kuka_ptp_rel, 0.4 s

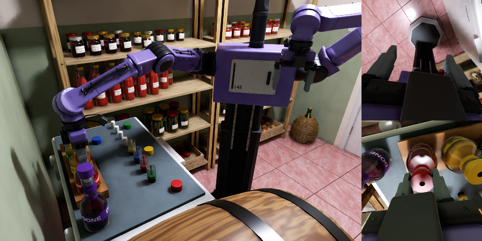R joints 112 20 -39 46 55 -83 28, 566 -577 1024, 1 -1 -100, -75 -66 0, 40. L joints 155 39 65 122 -7 -103 101, 317 106 1239, 0 0 -100, 0 -100 0, 94. Torso joints 825. Base. Camera 1154 -123 1522, -87 -16 -47, -18 98 0

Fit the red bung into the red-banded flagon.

R: PTP_REL {A1 1.94, A2 -0.27, A3 -0.53, A4 0.81, A5 -0.27, A6 -1.16, A7 0.36}
R: GRIP(19.7)
L: PTP_REL {A1 0.17, A2 0.07, A3 0.05, A4 0.03, A5 0.19, A6 -0.13, A7 0.07}
